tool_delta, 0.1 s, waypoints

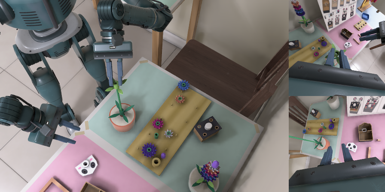R -229 816 319, 61 79 0, -27 21 -94, 30. L -100 745 463, 3 72 -70, -100 0 -4, 16. Camera 1041, -2 88 48, 100 2 0

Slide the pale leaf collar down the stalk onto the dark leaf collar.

R500500500500501499500 L489499512500500500497
